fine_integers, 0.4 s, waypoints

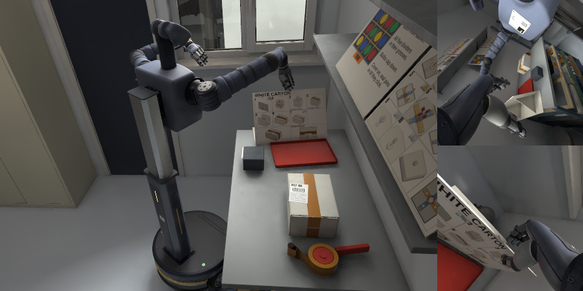R 695 -222 273, -5 -59 -81, 62 61 -49, 31, tips 15 24 125, 21 70 125, 4 70 126, -12 71 122, -28 73 109. L 469 262 393, 21 -52 -83, 49 79 -37, 96, tips 15 12 123, 22 -105 124, 4 -106 125, -12 -107 122, -28 -103 103. Base. Camera -757 -1173 1095, 55 61 -57, 70 -71 -8
69460,-22193,27278,9630,26821,-8963,3065,1524,2422,12462,2090,6976,12526,402,6997,12553,-1219,7098,12194,-2792,7300,10933,46924,26182,39334,6265,26397,-6836,9600,1517,1209,12306,2152,-10539,12429,404,-10608,12513,-1222,-10695,12199,-2775,-10304,10297,0,0,0

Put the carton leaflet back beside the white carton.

68283,-23364,24193,9623,26819,-8954,3166,1531,2331,12476,2115,7002,12546,405,7009,12577,-1222,7092,12197,-2785,7284,10932,46978,26263,39280,6263,26400,-6844,9569,1501,1205,12306,2154,-10550,12471,408,-10610,12509,-1218,-10710,12195,-2811,-10490,10242,4,0,3
